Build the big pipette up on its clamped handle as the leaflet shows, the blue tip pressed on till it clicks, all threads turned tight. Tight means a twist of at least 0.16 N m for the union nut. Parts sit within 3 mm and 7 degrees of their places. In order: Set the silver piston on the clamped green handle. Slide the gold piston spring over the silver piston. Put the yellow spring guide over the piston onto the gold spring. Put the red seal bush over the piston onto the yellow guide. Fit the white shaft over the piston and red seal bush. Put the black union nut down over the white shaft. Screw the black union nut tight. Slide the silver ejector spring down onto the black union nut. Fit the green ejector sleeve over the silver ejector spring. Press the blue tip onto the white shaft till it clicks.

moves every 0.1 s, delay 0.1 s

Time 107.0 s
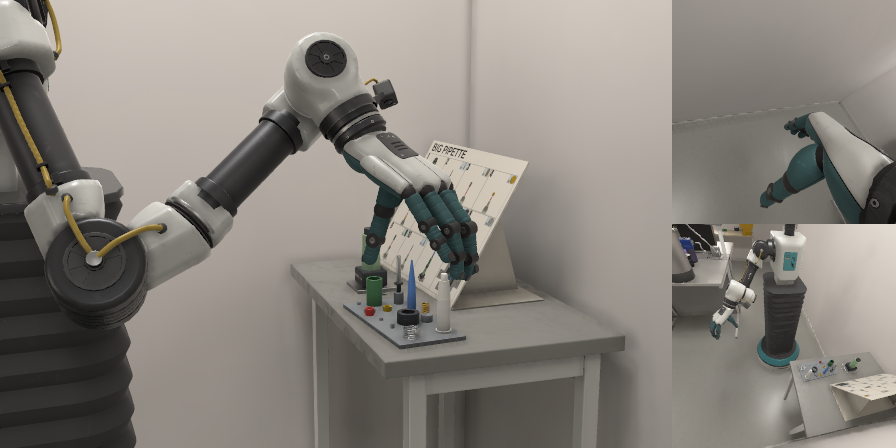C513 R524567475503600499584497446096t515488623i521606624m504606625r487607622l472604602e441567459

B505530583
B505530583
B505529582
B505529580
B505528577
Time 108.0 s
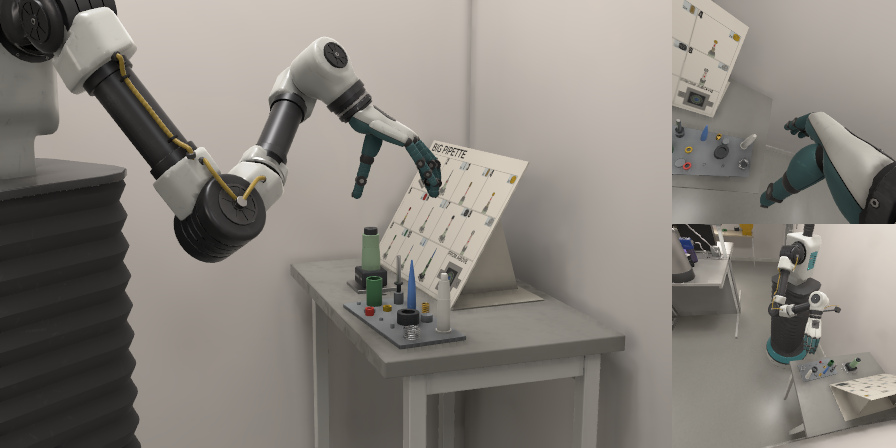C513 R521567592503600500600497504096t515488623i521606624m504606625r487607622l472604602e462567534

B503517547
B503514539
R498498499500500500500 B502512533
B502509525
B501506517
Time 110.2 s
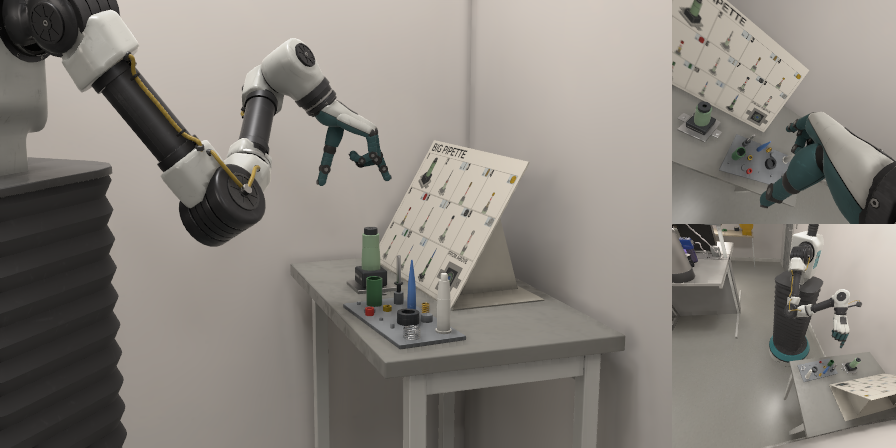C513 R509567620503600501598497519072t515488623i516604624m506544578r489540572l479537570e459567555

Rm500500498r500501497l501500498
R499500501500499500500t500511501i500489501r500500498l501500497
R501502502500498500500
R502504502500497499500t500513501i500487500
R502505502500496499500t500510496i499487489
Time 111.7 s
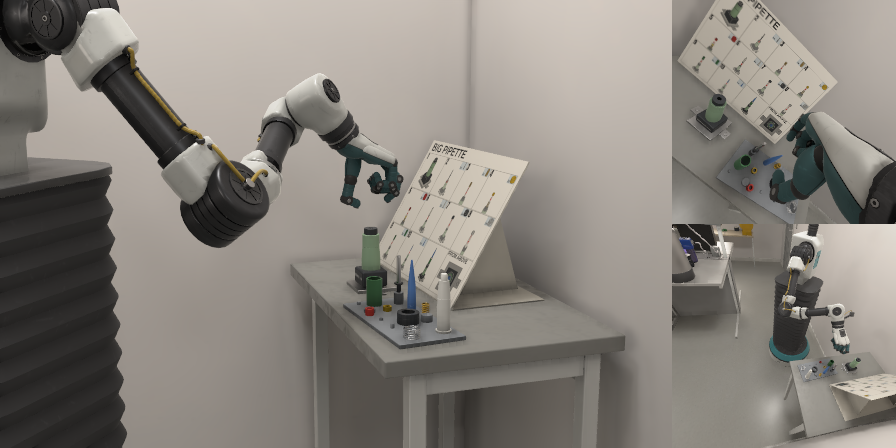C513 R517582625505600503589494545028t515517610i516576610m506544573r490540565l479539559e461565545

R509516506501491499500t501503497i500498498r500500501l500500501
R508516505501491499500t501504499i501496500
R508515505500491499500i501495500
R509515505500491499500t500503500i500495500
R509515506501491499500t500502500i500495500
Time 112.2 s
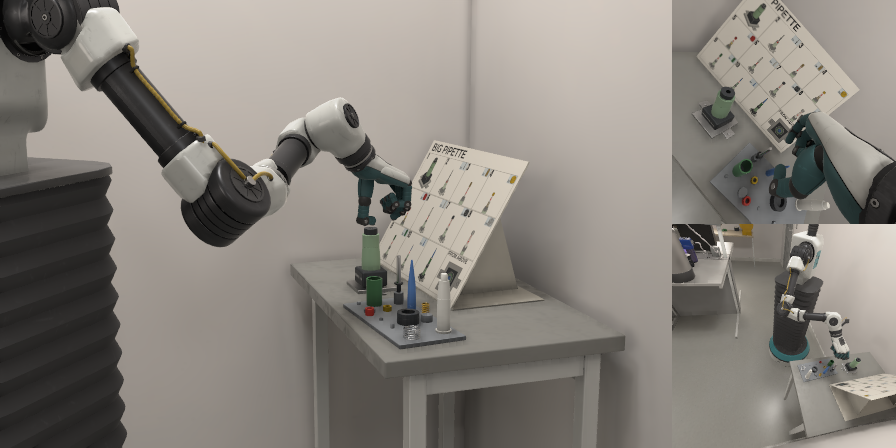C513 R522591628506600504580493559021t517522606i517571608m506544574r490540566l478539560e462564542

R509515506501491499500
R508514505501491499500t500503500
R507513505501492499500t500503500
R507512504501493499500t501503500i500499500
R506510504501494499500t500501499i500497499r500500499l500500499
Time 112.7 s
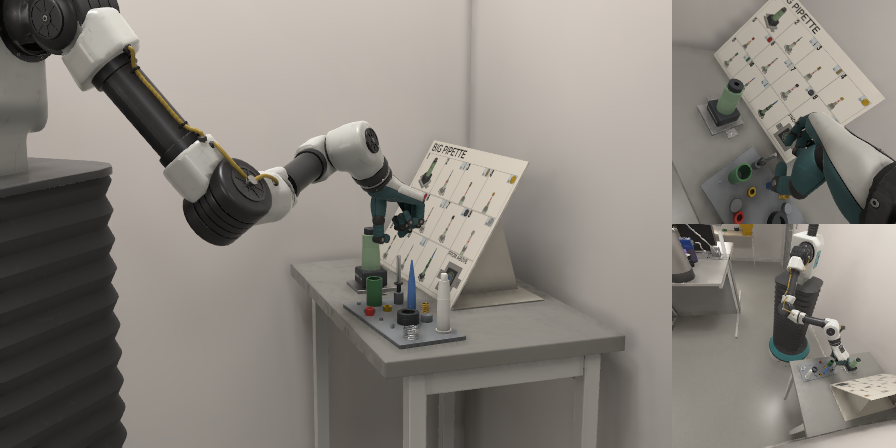C513 R527600631506600506569491572014t517526606i517567608m506544574r490540566l478539560e462564545

R504508503501495499500t500505498i501492497m500500497r500500497l500500497
R503506502500495500500t500501500i500498500m501500500r500500499l501500500
R502504502i500502501m500500501r500500501
R500501501500499500500
hold
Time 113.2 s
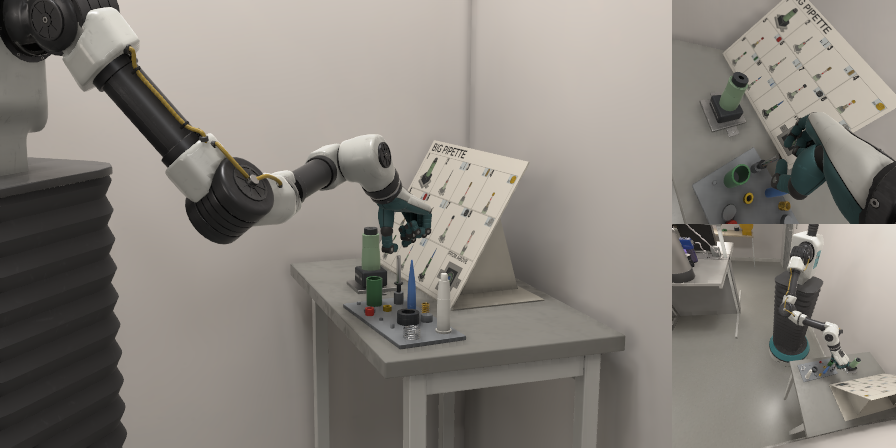C513 R529604632506600507563491577012t517528606i518565608m506543574r490540566l479539559e462564546

hold
hold
hold
R500505500
R500511499
R500513499500500499500
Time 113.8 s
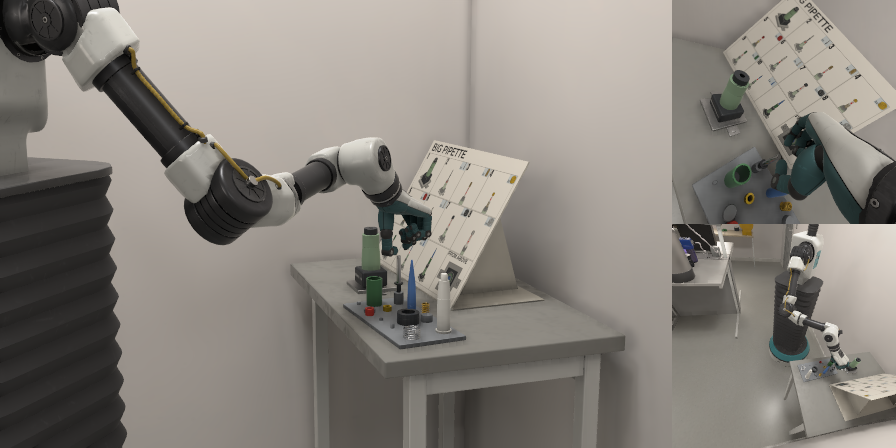C513 R530606632506600507563491577012t517528606i518566608m506544574r490540566l479539560e462564547

R499512500t500505500i500496500
R499509500t500502499i500498499m500500499r500500499l500500499
R499505500t500504500i500496500m500500499r500501500l500499500
R499501500t500500499i500498499r500500499l500500499
R499500500t500502501i500498501m500500501r500500501l500500501
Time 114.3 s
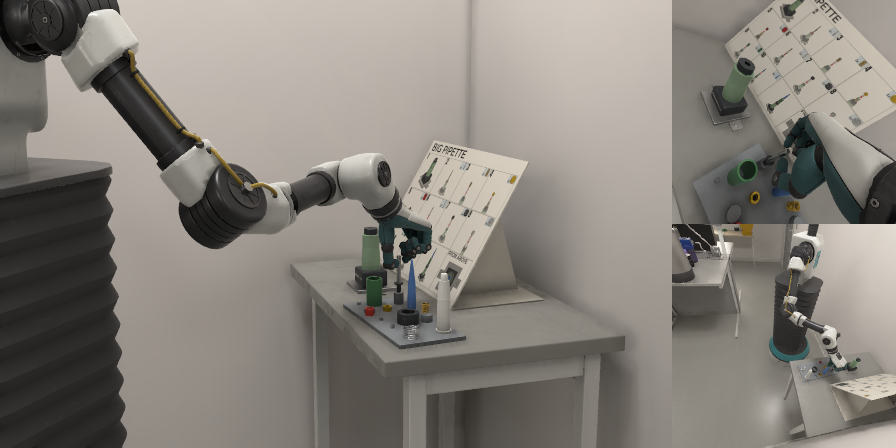C513 R530611632507600507563490577007t517531606i518563608m506543573r490540566l479539559e460566548

Rt501500500i500499500m500500501r500500499l500501500
Rt500502501i500496501r500500501
Rt500503500i500495500
Rt500504500i501495500
Ri501494500l500499500
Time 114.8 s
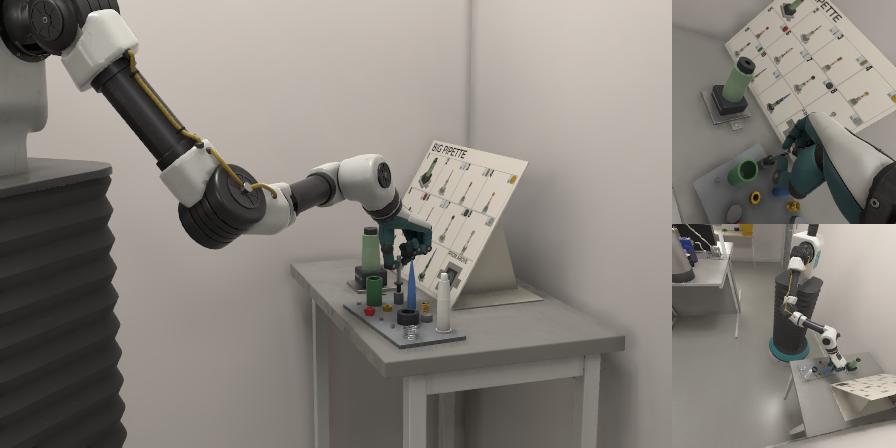C513 R530612632507600507563490577002t517534606i518558608m506543574r490540567l479540559e460566548

Rt500503500i501495500
Ri501495499
Rt500499499i500498498r500500499
Rt500502498i500497497m500500497r500500497l501501498
hold
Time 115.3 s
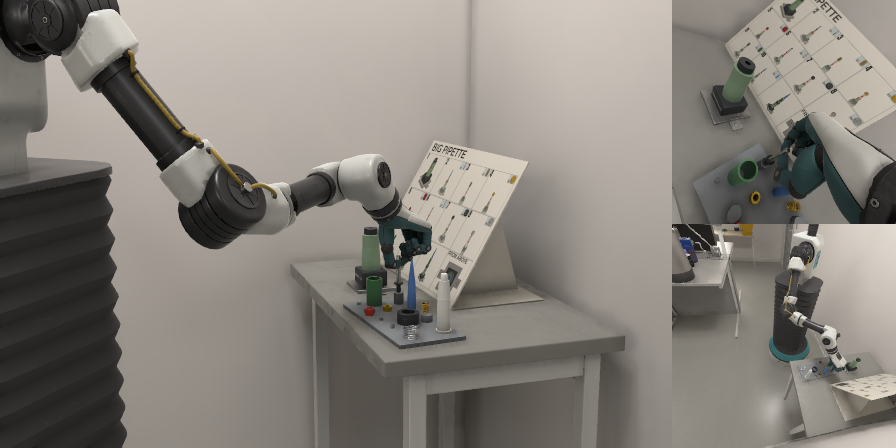C513 R530612632507600507563490577000t517535606i519554608m506543574r490540566l478539559e460566548

Rt501504498i501497499m500500497r500500497l501501497
Rm500500497r500500497
Rm500500497r500500497l500500498
Rt500504499i500496499m500500497r500500497l500500498
R499496500i500496498m500500497r500500497l500500498
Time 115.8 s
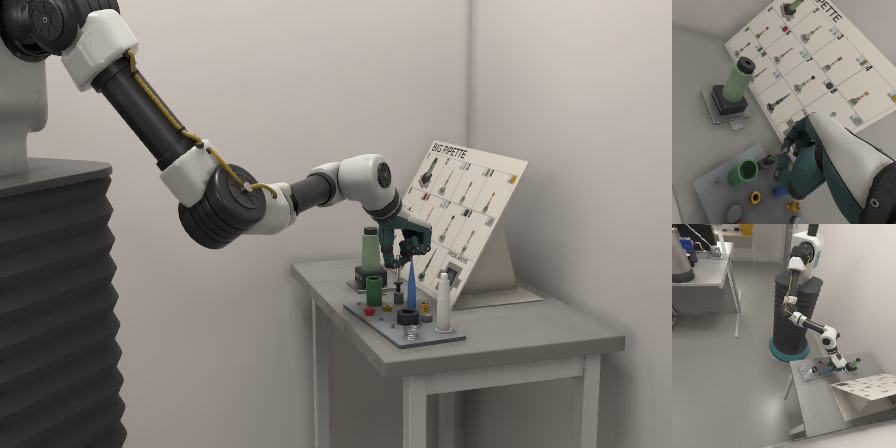C513 R530612632507600507563490577000t518536606i519554608m506543569r490540562l479540556e460566548

R499488500
R499478500m500500497r500501498l500501498
R498465503
R496456508
R492456520m500501499r500501499
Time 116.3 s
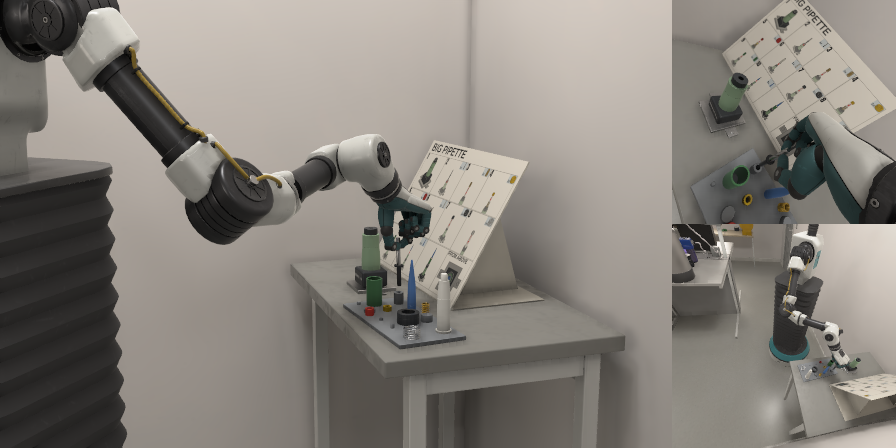C513 R529599633507599507563490577000t517536606i519554608m506544565r490541558l478541553e464563547

R488460533
R485468542
R485473547
R484476548
R484477546
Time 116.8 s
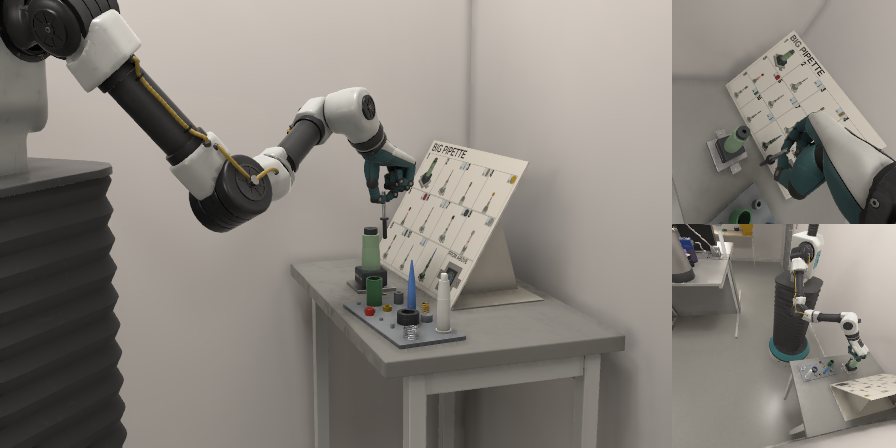C513 R523584652506600507563490577000t517536606i519554608m506544564r490541558l478541553e460565566

R486487537
R490497526
R494500513
hold
hold
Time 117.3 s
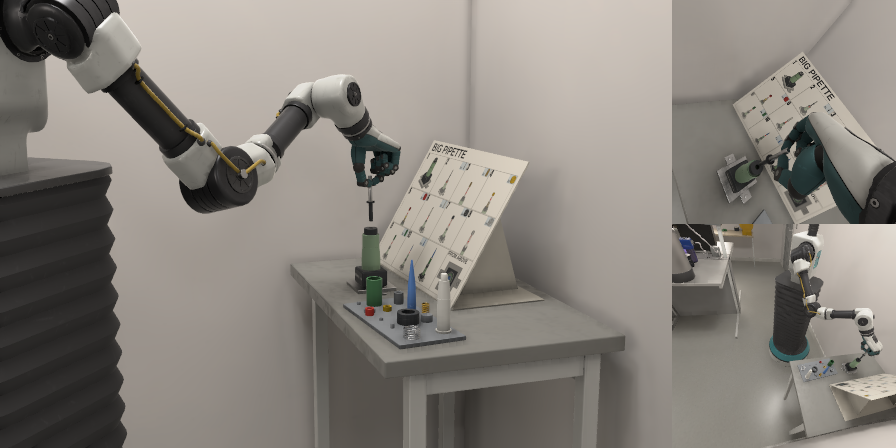C513 R518580667507600507563490577000t517536606i519554608m506544564r490541558l478541553e453563587

R499499499
hold
R499500500500500501500
R499502500500500502500
R500504499
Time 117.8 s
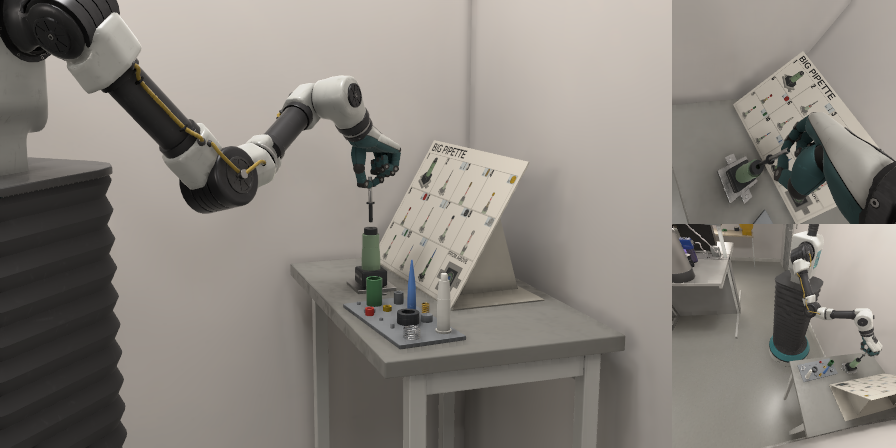C513 R518581667505600507563491577000t517536606i519554608m506544564r490541558l478541553e453563587

R499503499
R499501499
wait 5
R498498499
hold
hold
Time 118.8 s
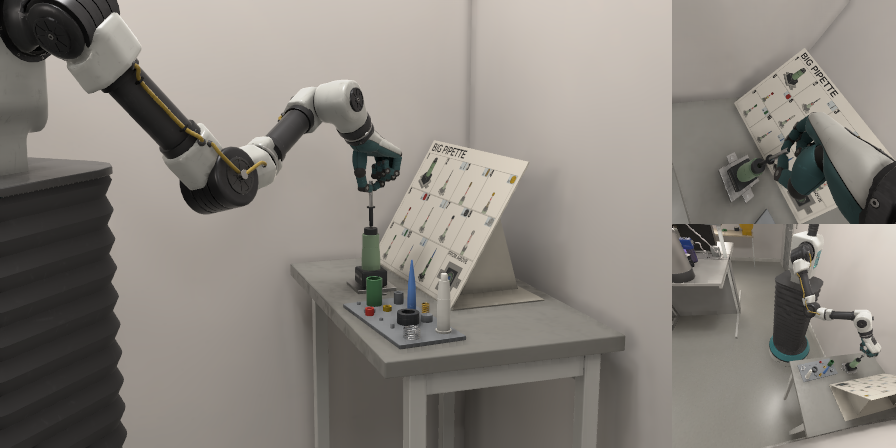C513 R518582667505600507564492577000t517536606i519554608m506544564r490541558l478541553e453563586

R499498499
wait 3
R498499499
R498500499
R499501499
R499501500
R498501500
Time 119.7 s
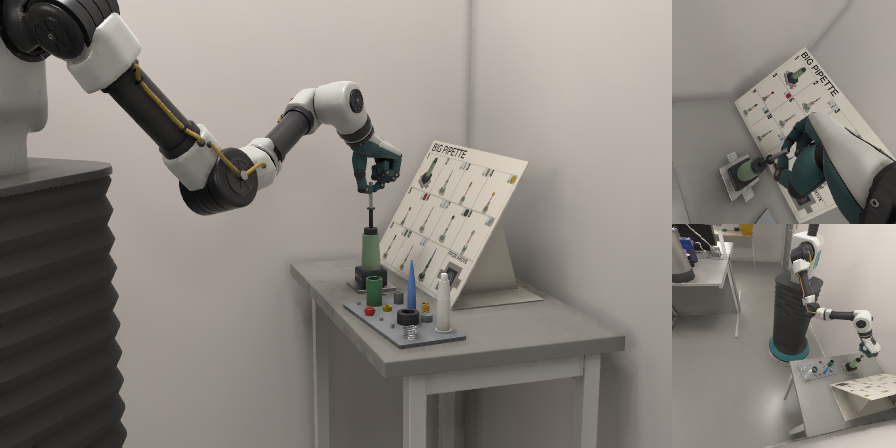C513 R519583666505600507564491577000t517536606i519554608m506544564r490541558l478541553e453563586

R498500500
Rt501504498i500497499r499501499
hold
hold
R499504499
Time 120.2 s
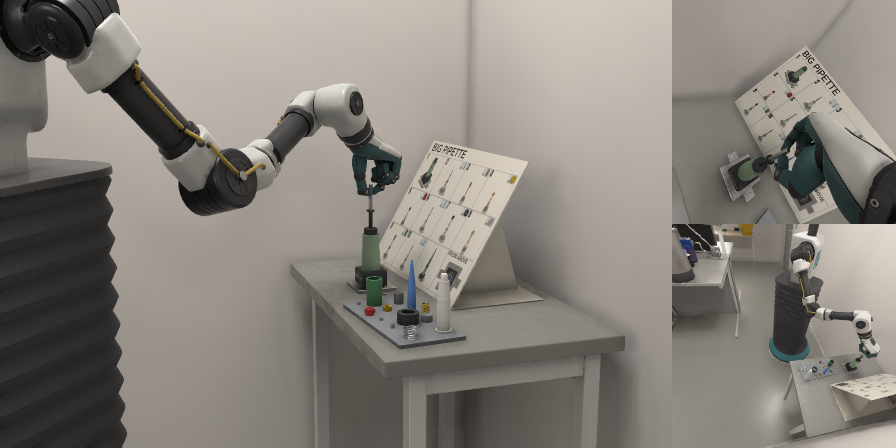C513 R518584667505600507564492577000t518536606i519554608m506544564r490542557l478541552e453564586

R499510499
R498515499
R498515500
R499512500
R499507499
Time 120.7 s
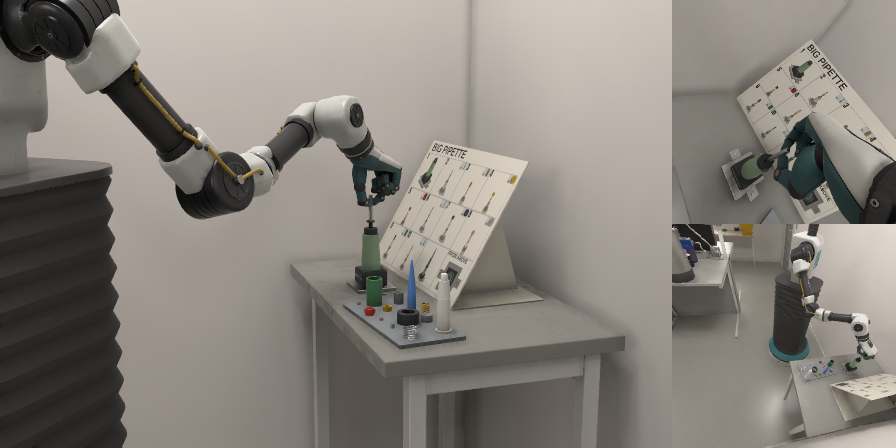C513 R518591667505600507564492577000t518536606i519554608m506544564r490542557l478541552e452565584

R499502499
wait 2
Rt500502499i500498499
Rt500500501i500499500
Rt500498500i500502500
Rt500496500i499504500
Rt500492499i499511499m500500502r500500502l500500502
Rt500493501m500499506l500500503
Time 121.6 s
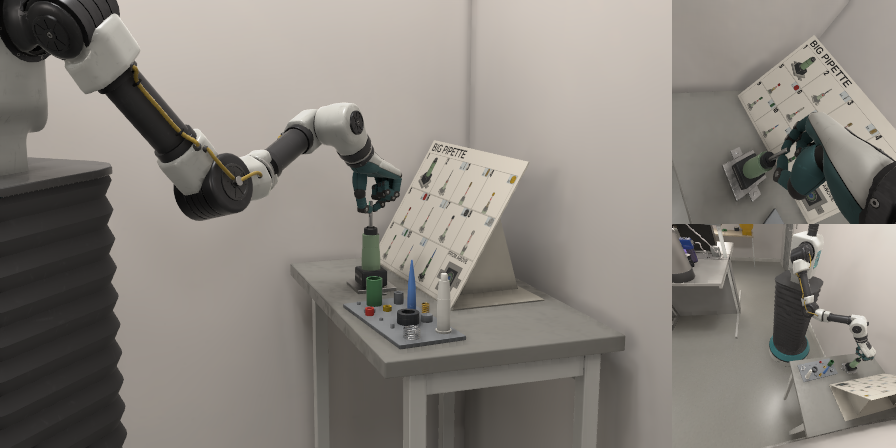C513 R518593666505600507564492577003t518533606i518557608m506544564r490542557l478541552e451565584

Rt500498500i499506499m500500506r500498506
Ri500501500m500500506l500500503
R502499496500501500500m500500504r500500503l501498503
R508500490500505501500m500500503r500500502l501498503
R515501481501509501500t500499500i500501500r500500502l501499503
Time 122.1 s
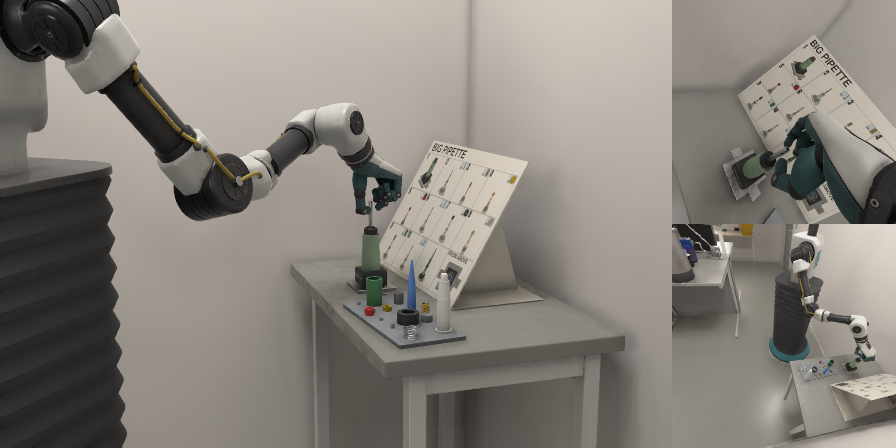C513 R519593666505600507564492576010t518529606i518564608m506544572r490540563l478540557e452565584

R522502473501513502500m500500501
R527503464502517502500t499498500i499502500r500500502
R528504460502519502500
R527505456502521501500t500498500i500502500m500500501
R523504454502521501500
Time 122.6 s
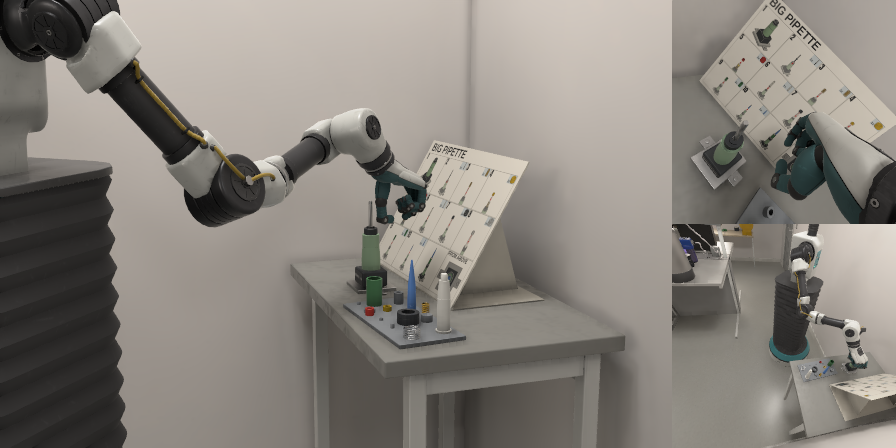C513 R531595651503600508581493558012t517528606i517566608m506544574r490540566l479539560e458565573

R516504453503520501500i500501500
R510504451503520501500
R504508450503520501500
R499513451502519501500
R497523458502516501500
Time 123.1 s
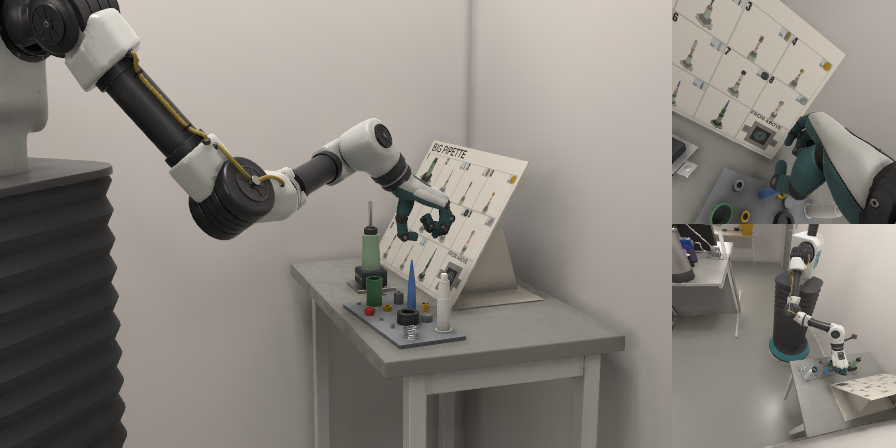C513 R540599626505599512597493523014t518527606i517567608m506544575r490541566l479539560e462565552

R497534470502511501500
R498539481501507500500
R499534492500504500500
R499524498
hold
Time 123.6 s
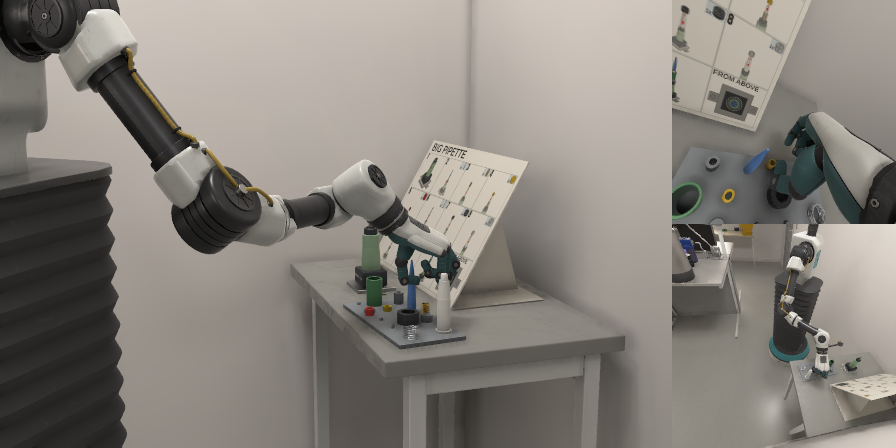C513 R540618611506599514600494504014t518527606i517567608m506544575r490541566l479539560e457568543

R499500500
hold
hold
R498505500
R498512500500500499500
R498515500
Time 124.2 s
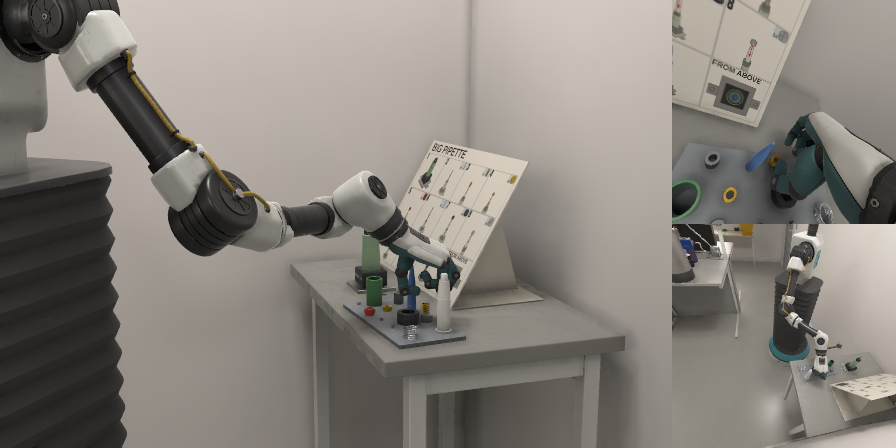C513 R540621611506599514600494504014t518527606i517567608m506544575r490541566l479539560e456569544

R498512500i500499499
R498508500t500503500i501497499m500500499r500500499l500500499
R499505500t500501500i500499500m499500500r500499500l500499500
R499502500t500502500i500498500m500500499r500500499l500500499
R499500501t500499500i499500500m500500501r500500501l501500500
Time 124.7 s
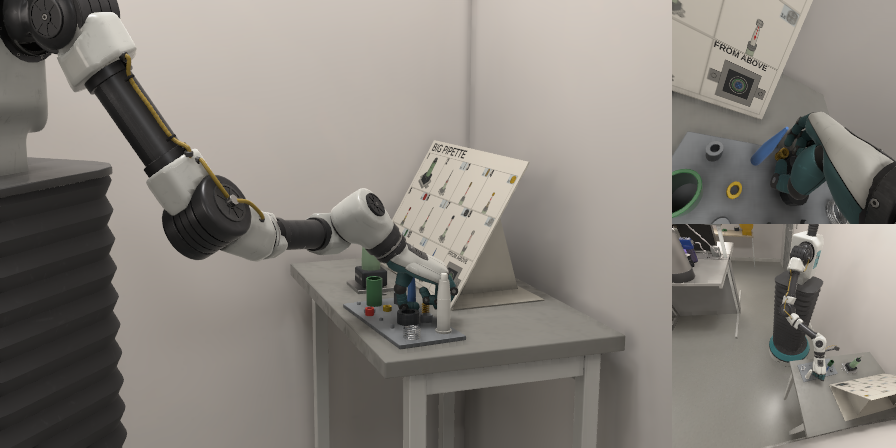C513 R539626611507599514600493504012t518528606i518566607m506544574r490540566l478539559e454570546

Rt500501499i500498499m500500499r500500499
Rt500503500i501496500m500500501r500500501
Rt500504501
Rt500504501i500496501m500500501
Ri500496500
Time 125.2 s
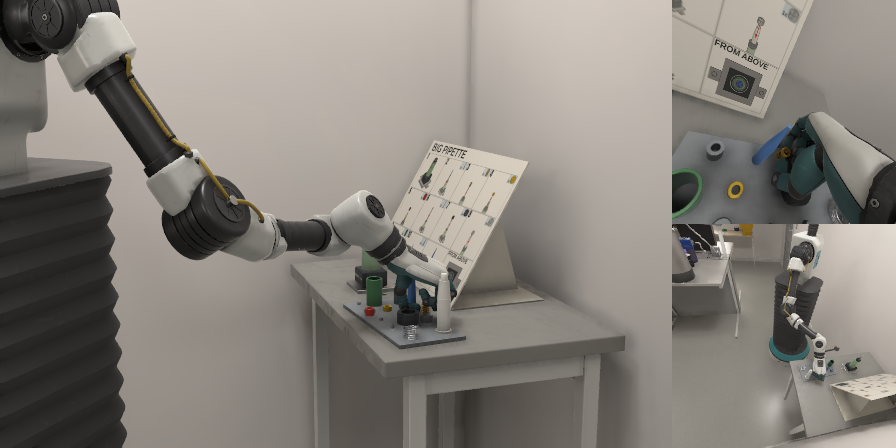C513 R539627611507599514600493504007t518531606i518562607m506544575r490540566l479539559e454570546

Rt500502500i500495500
Rt500500499i500499500
Ri500498499m500500499r500500499
Rt501503498i501497498m500500497r500500497l500500497
hold
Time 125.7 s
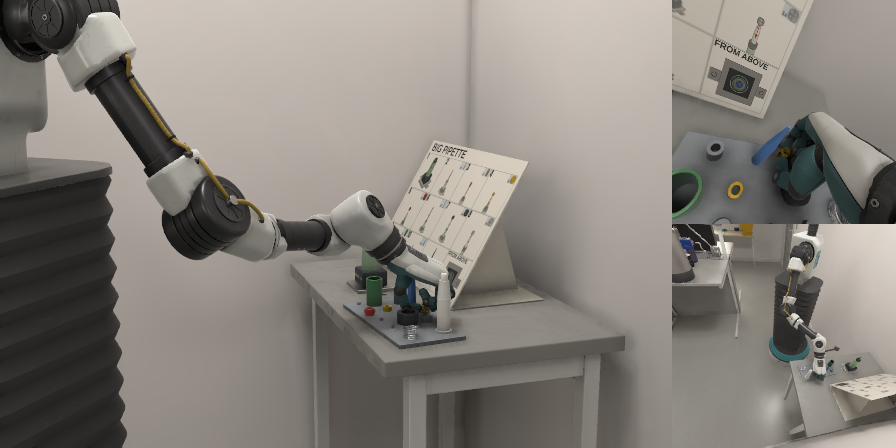C513 R539627611507599514600493504005t518532606i518560608m506544574r490540566l479539559e454570546

Rt500505498i501495498m500500497r500500497
Rm500500497r500500497l501501498
Rm500500497l501501498
Rm500500497r500500497l501501498
Rm500500497r500500497l500500498
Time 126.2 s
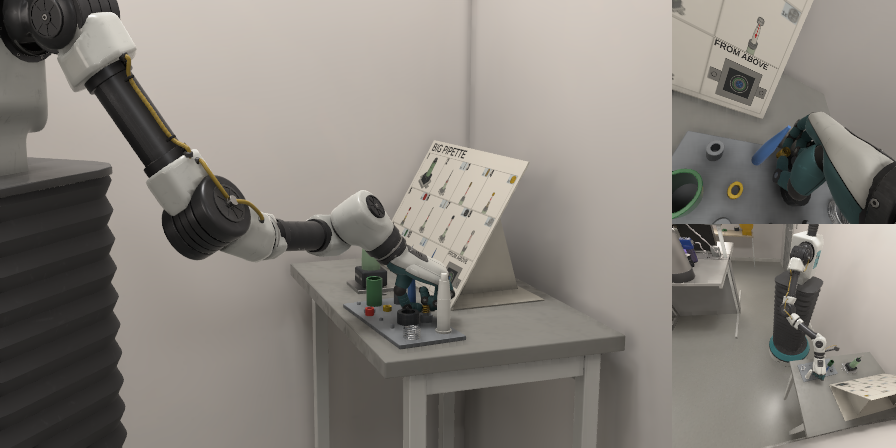C513 R539627611507599514600493504003t518533606i519559608m506544569r490540561l479540555e454570546

hold
Rm500500497r500501497l500500498
R500498500
Rm500500497l500501498
hold
Rm500501498r500501499
hold
R499493501
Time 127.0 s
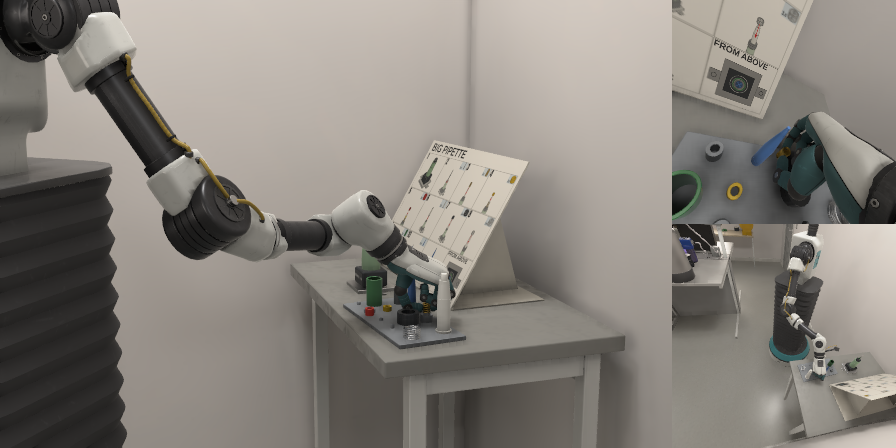C513 R539627611507599514600493504003t518533606i518559608m506544563r490541557l478541551e454570546

R499484501r499501499l500501500
R499473501
R498462502
R497453505
R495449509
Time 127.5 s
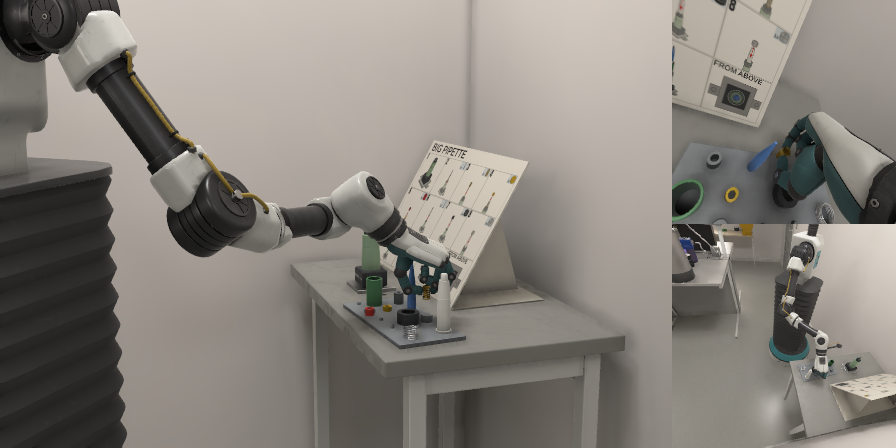C513 R539617612507599514600493504003t518533606i518559608m506545563r490542556l478542551e457568543

R492450517
R489455526
R486464535
R483474542
R482482546
